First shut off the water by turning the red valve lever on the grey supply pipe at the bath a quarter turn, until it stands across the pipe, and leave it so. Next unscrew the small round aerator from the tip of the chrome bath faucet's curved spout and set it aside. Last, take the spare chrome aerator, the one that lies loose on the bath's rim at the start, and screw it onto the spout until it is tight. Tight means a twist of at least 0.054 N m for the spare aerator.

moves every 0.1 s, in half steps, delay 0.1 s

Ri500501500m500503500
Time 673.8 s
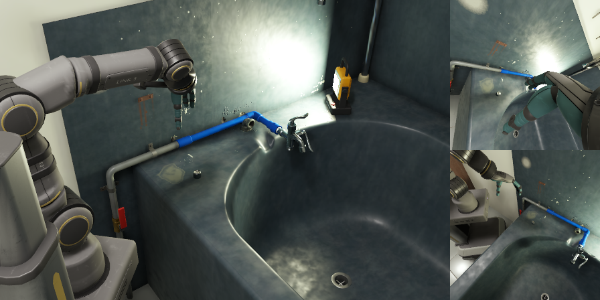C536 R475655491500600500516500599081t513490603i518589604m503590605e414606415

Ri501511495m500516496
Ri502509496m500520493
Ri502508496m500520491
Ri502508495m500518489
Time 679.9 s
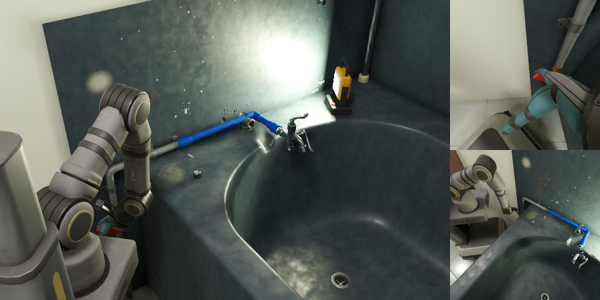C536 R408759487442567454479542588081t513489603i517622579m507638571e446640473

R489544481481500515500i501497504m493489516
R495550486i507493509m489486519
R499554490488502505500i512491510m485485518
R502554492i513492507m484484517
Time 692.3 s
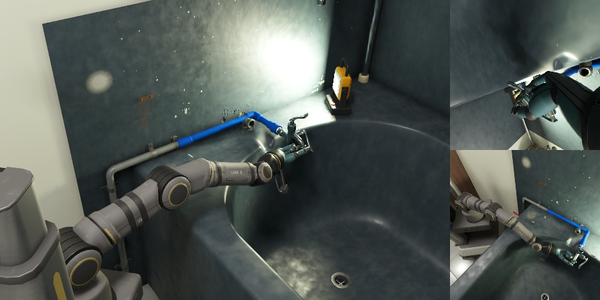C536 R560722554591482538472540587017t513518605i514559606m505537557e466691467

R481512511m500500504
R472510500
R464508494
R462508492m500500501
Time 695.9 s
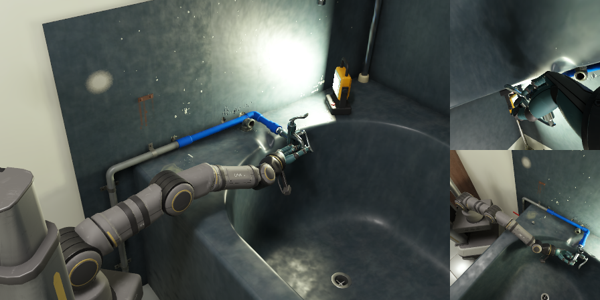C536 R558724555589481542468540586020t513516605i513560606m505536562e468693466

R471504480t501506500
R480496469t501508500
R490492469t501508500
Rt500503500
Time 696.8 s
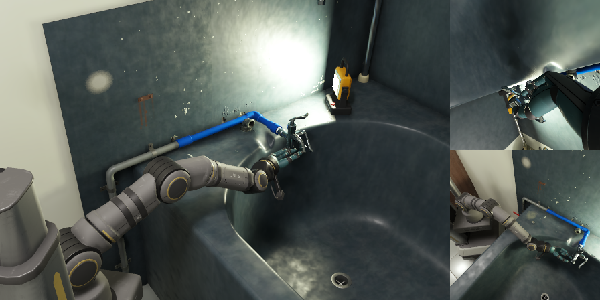C536 R553724550589481542468540586017t513519605i513560606m505536563e466682464

R523486483
R531484490
R532488504
R531492516
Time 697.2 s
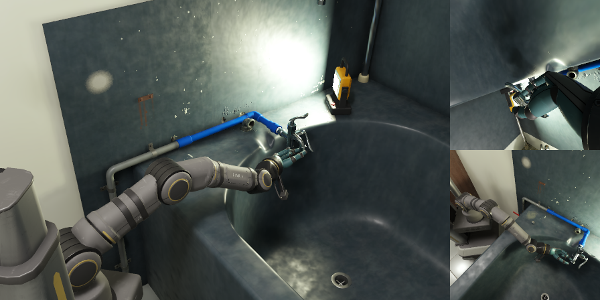C536 R556722548589482542468541585018t513519605i513562606m505536563e467682463

R535492518
R527494521i501494499
R515502527
R498510530i500495499
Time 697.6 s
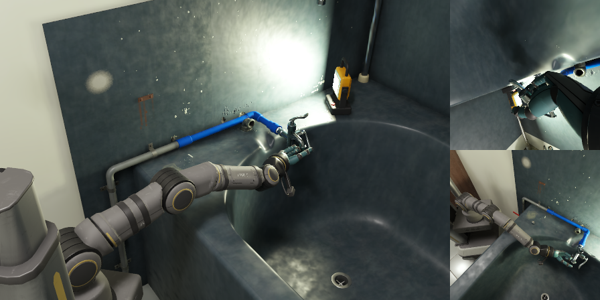C536 R560722551589482542468541585018t513519605i513563606m505536563e469690463

R486514529i500499500
R477514517i500501501
R470512502
R466508494i500501500
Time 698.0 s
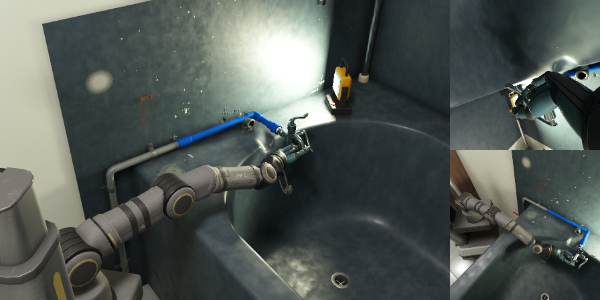C536 R559724555589481542468540586019t513517605i513560606m505536562e468695465

R462510492t500503499
R469504480t500506499
R480496469t500508499
R490492469t501508499
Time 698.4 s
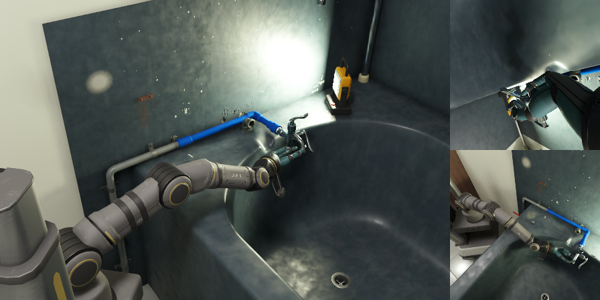C536 R554725553589481542468540586022t512514605i513560605m505536563e466687465

Rt500502500
Rt500499500
hold
hold
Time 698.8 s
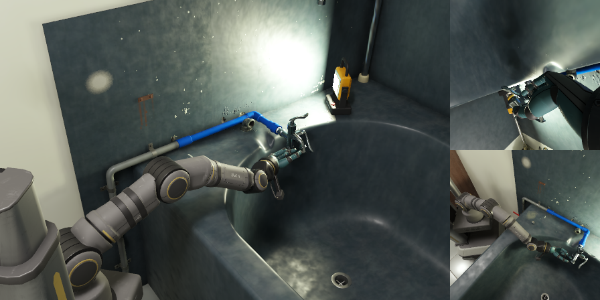C536 R553724550589481542468541586017t513519604i513560605m505536563e466682464

R513492491
R523486483
R531484490
R530490504
R531494516
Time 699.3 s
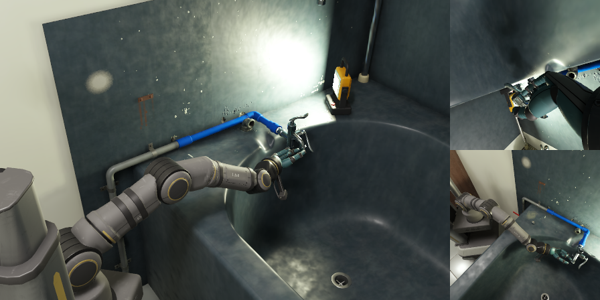C536 R555722548589481542468540586018t512519604i513561605m505536563e467682463

R535492518i500497500
R527494521i500494500
R513502525
R489508515i500495499
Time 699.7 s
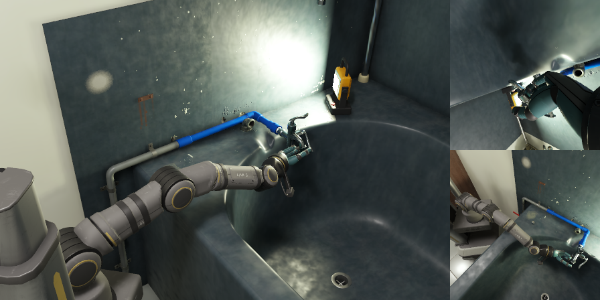C536 R560722551589482542468541585018t512519604i513563606m505536563e469689463

R470510502i500499499e494468498
R457510488i500501500
R455508480
R465506482
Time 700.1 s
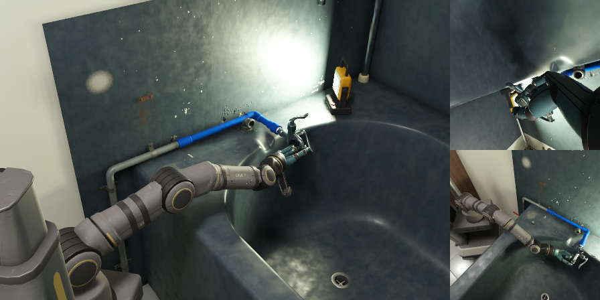C536 R557723552589481542468540586017t512519604i513559605m505536562e468688464

hold
hold
hold
hold
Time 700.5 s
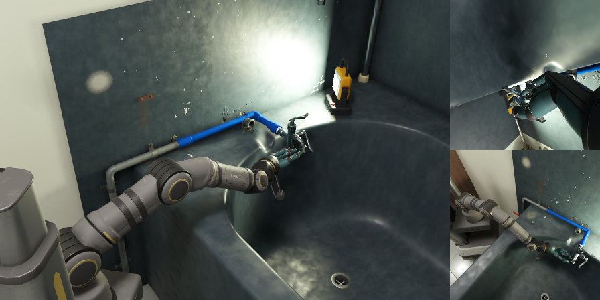C536 R553724550589481542468540586017t512519604i513560605m505536563e467682463

R511492491
R523486483
R531484490
R530490506
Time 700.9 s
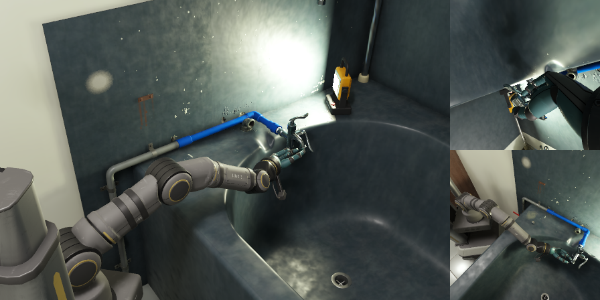C536 R554723549589481542468540586017t512519604i513560605m505536563e467682462

R517500519498498500500
R509504523498496502500
R501504516496488506500i500496499
R497502510493482512500i500496499
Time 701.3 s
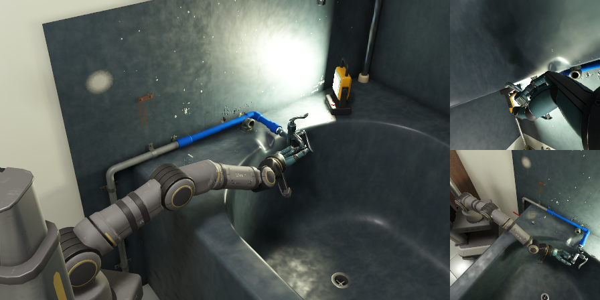C536 R557723551588482544466541585018t512519604i513561606m505536563e469686463

R500498502491478516500i500499500
R500496498489474517500
R502498496487476517500
R502498496489478515500
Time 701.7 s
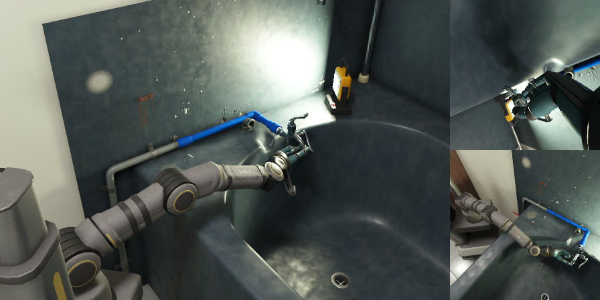C536 R557723552583491555453542578017t512519604i513560605m505536563e470689462

R500500496491486512500
hold
hold
hold
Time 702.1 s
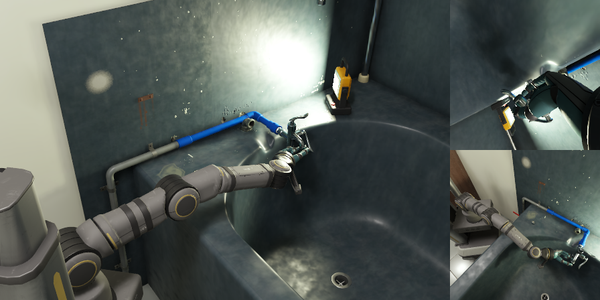C536 R557723551579499561445542572017t512519604i513560605m505536563e471693461

hold
Rt500502500i500497500
Rt500504500i500495500
Rt500504500i500495500
R500498502502504500500t500504500i500495500
R500498504504514496500t500504500i500495500
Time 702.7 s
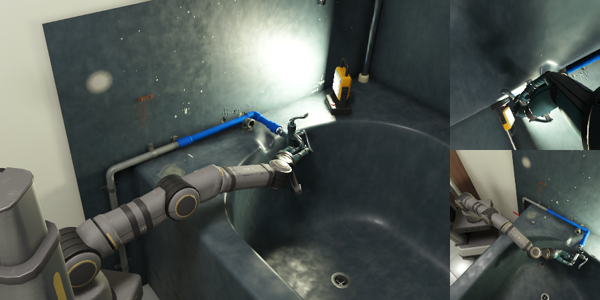C536 R557723551579499562444542572012t513522604i513556605m505536563e471693461

R498498506506528492500t500499500i500499500
R496500506507536490500t500504499i500494498m500500499
R496502506507540490500t501509497i502489496m500500497
R496504506504540492500t501513496i502486495
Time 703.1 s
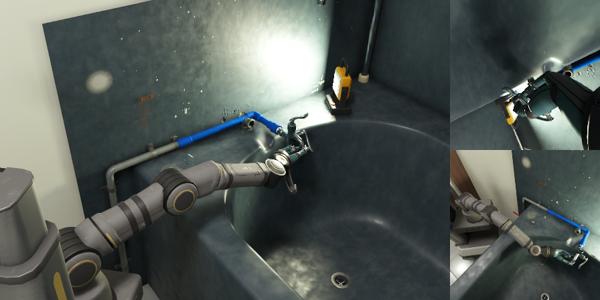C536 R557723552585494552454541579011t513523604i513555606m505536563e470688462

R496504506506542492500m500500497
R496506504506542492500i502487496m500500497
R498508504506540492500t501512497
R498508502504530494500m500500497
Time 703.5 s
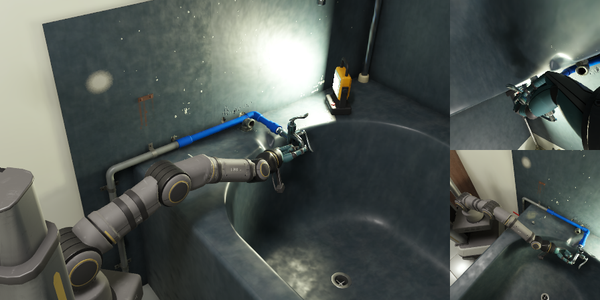C536 R557723552593490534472540588009t513524604i513554605m505537559e465686466

R500510500
R500508498
Rm500500498
hold
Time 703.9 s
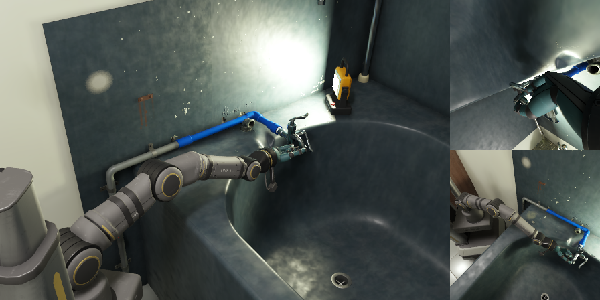C536 R557723552597486519488538592009t511524604i513554605m505537556e461688471

hold
R498502500t502506498i501493498
R498500500t501500500i500499500m500500501
R498498500500498500500t500499500i500501500
R498498500498494500500t500499500i500502500
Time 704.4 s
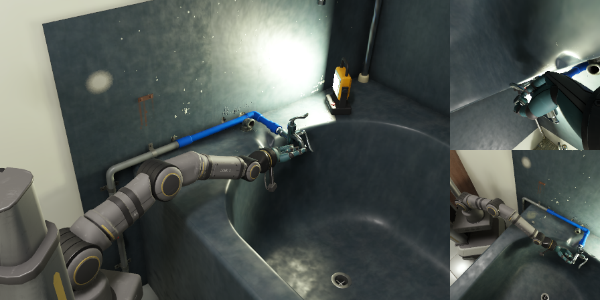C536 R557723552597486519488538592011t511523604i513555605m505537555e461688471

R500498498498484502500t500498500i500502500
R500498496494472506500t500497500i500503500
R502496494494464508500t501494500i500506500m500500502
R502494494491460510500t501496500m500500505
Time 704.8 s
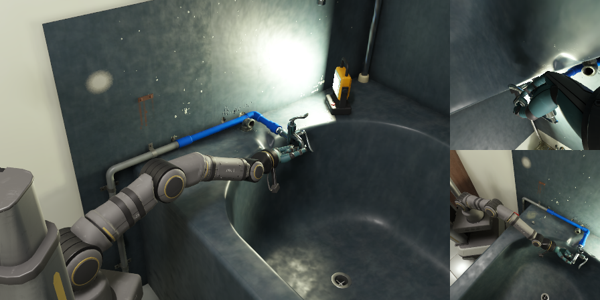C536 R557724552595488528479539589015t511520604i513557605m505537556e463686469

R502494494493458510500m500500505
R504494492493458510500t501499500m500500504
R505496490493458510500m500500503
R504500492491460510500
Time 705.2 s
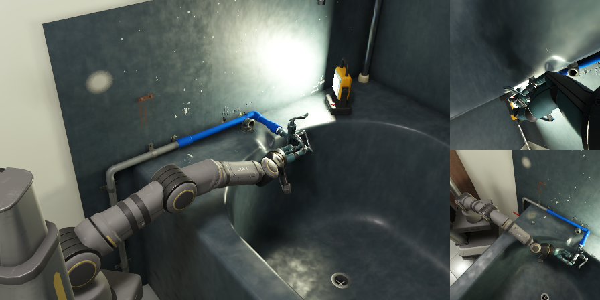C536 R557723552587494549458540581020t512517604i513562605m505537561e470686461

R500502494492472508500
R498504498494484504500
hold
hold
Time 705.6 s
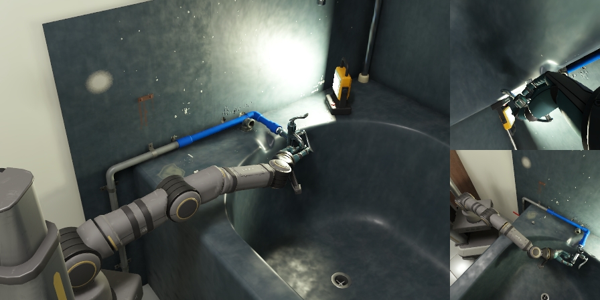C536 R557723552579499561444542572020t512517604i513562605m505536562e472692460

hold
Rt500502500i500497500
Rt500505500i500495500
R500498500500502500500
R500498500502504500500i500495500
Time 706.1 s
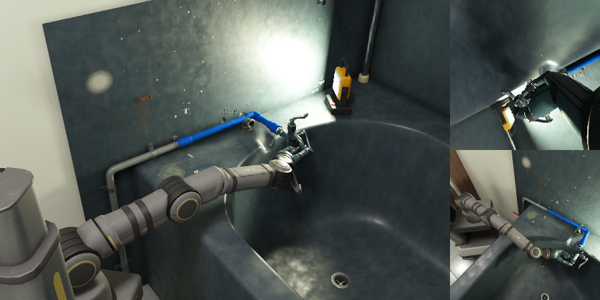C536 R557723552579499562444542572016t512519604i513559605m506536562e472693460

R500498502504514496500t500503500i500495500
R500498504506526492500t500503500i500495500e498464492
R498500506507536490500t500503500i500499500
R494500506507540490500t500504500
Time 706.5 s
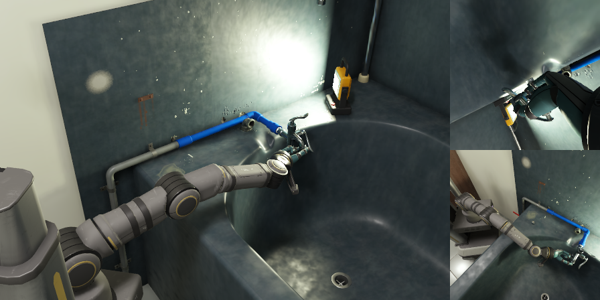C536 R558723552584495555452541577011t513523604i513556606m506536562e472690460

R494502508504540492500t500499500i500497499
R494506508504540492500t500504499i501491498m500500499
R496508506506542492500t501509497i502486496m500500497
R498508504507540490500t501514496i502486496
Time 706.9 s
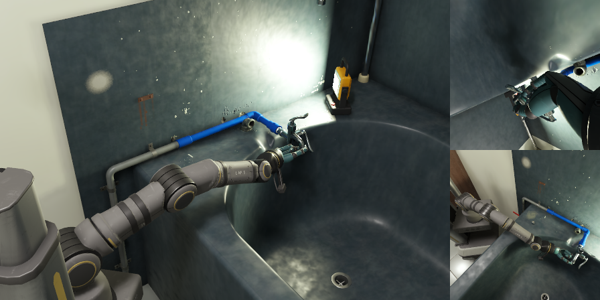C536 R557723552593490535472540587010t512522604i513554605m506536562e470686461

R500506500504530492500t502515496m500500497
R500508498502518496500m500500497
Ri502487496
Rm500500497
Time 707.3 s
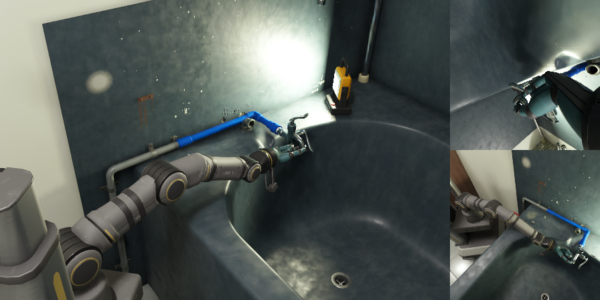C536 R557723552597486520487538592009t511524604i513553605m506537558e464687468

hold
hold
R500502500t503510497i502489497m500500498
R500500500t501503499i501496499m499500500
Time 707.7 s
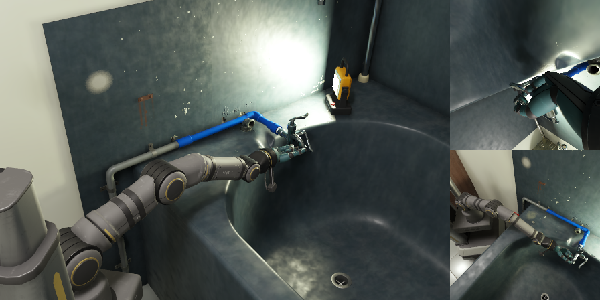C536 R557723552597486519488538592009t511524604i513554605m506537556e463687469

R500498500500498500500t500499500i500501500m500500501
R500498500498494500500t500499500
R500498498496484502500t500499500i500502500
R500496496494472506500t500498500i500502500
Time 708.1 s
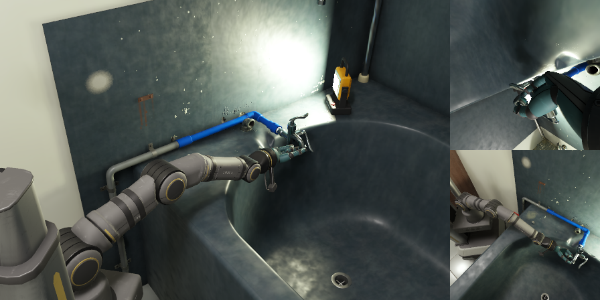C536 R557723552597486520487538592012t511522604i513555606m506537556e463687468

R500496496494464508500t501495500i500507500m500500501
R502494494493460510500t502493500m500500502
R504492492494460508500t502496500m500500504
R507494490494460508500m500500504
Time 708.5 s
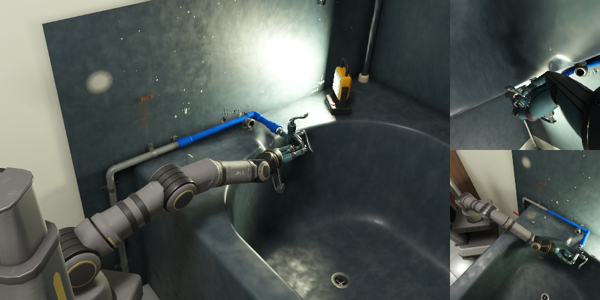C536 R557723552592491539468540586020t512516604i513561606m506537558e469686462

R507496490494458508500m500500504
R502500492491460510500
R498504494491470510500
hold
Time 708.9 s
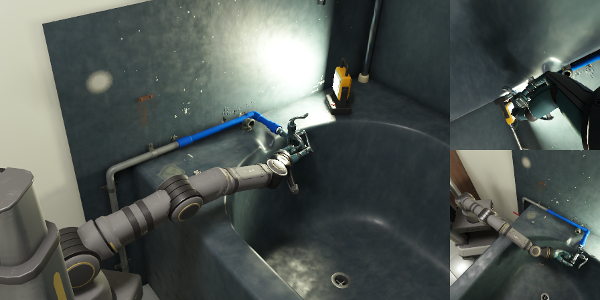C536 R558722551581496558448541575021t513516604i513562606m506537562e473690458

hold
hold
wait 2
Rt500505500i500494499
hold
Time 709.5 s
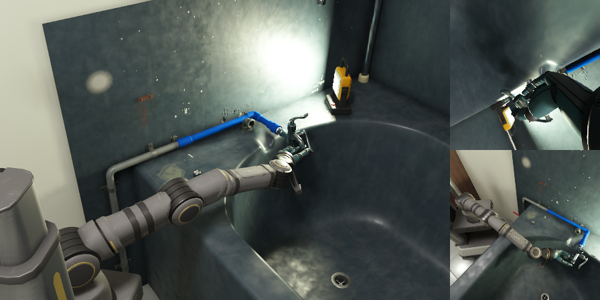C536 R557723551579499562444541572021t513516604i513562606m506537562e473693458

R500498500500502498500i500494500
R500498502500504498500t500504500i500496500
R500498502504516496500t500503500i500496500
R500500504506526492500t500504500i500495500
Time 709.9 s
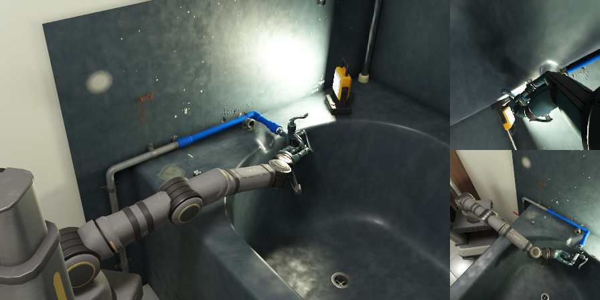C536 R557723552579499561445542573012t513521604i513556605m506537562e473692458

R498500506507536490500t500504500i500501500
R496500508507538490500t500504500
R494504508504540492500t500502500i501494499
R494506508504538492500t500506498i501488497m500500498
